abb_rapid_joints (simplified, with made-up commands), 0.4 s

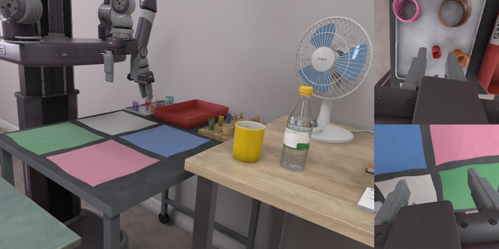R joints -31 20 20 113 0 28 31, 350 -12 245, 0 0 -100, 0 -100 0, 94. L joints 87 5 85 105 1 -31 0, 69 382 78, 1 27 -96, 100 -4 0, 32. Torso joints 818. Base. Camera 1158 -701 421, -58 76 -30, 78 62 7
T_ROB_R: MoveAbsJ [-31.3,19.6,19.7,112.6,0.0,28.1,31.3], v10, fine, tool0;
T_ROB_R: g_MoveTo 94.0;
T_ROB_L: MoveAbsJ [86.7,5.0,85.4,105.4,1.0,-31.4,0.2], v10, fine, tool0;
T_ROB_L: g_MoveTo 32.5;
Set_torso [817.5];
Set_base [0.0,0.0,0.0];

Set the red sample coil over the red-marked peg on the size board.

T_ROB_R: MoveAbsJ [-31.3,20.2,18.9,113.1,0.0,27.8,31.3], v10, fine, tool0;
T_ROB_L: MoveAbsJ [86.3,15.1,83.9,101.2,0.9,-35.8,0.2], v150, fine, tool0;
Set_torso [818.7];
Set_base [0.1,-0.1,0.0];
